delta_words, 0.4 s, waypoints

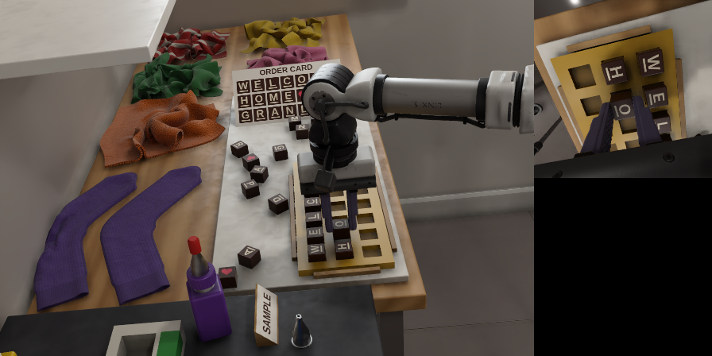R 39 617 818, 0 100 0, -100 0 1, 25. Camera 671, -7 54 84, 99 12 0

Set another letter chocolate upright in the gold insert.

R down 11 away 1 close 3
